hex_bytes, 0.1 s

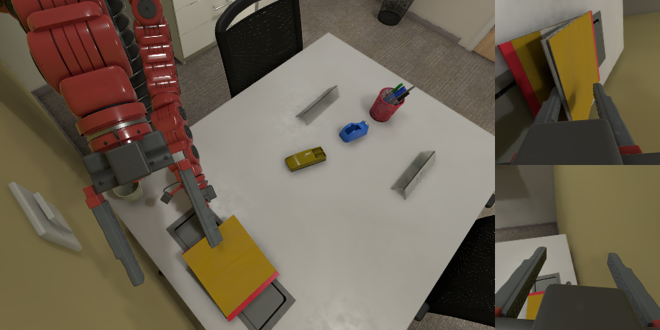R -71 333 62, 38 57 -73, -89 -1 -46, 80. L -52 759 192, 41 52 -75, 25 -86 -46, 40. Camera 825, 4 88 48, 100 -4 0

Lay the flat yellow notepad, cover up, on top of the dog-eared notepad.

8008008008008008000007FE7BD7F284B8008007FD
